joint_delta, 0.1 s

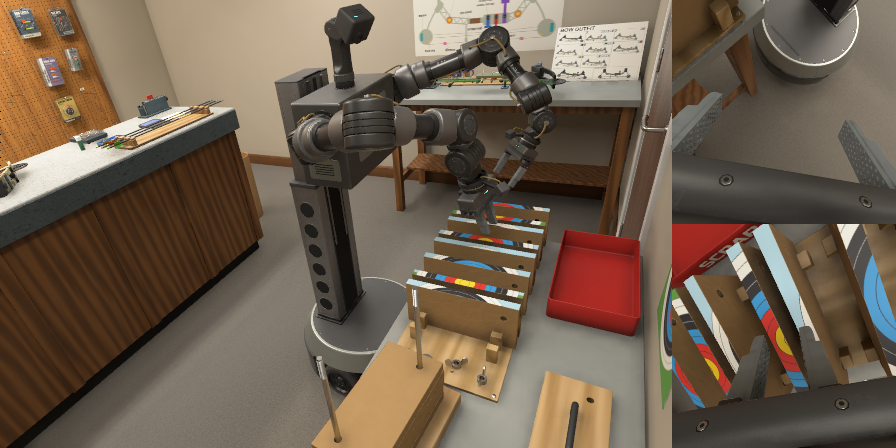R joints 116 35 -119 113 -56 3 1, 549 -207 188, 25 18 -95, -22 -95 -24, 30. L joints 112 23 -143 88 -38 53 -166, 501 216 125, -44 -30 -85, -57 82 0, 110. Torso joints 643. Base. Camera 761 -1162 785, -51 70 -50, 85 51 -14

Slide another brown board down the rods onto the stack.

R486349505362457615447500 L500500500500500501500500 B500500500
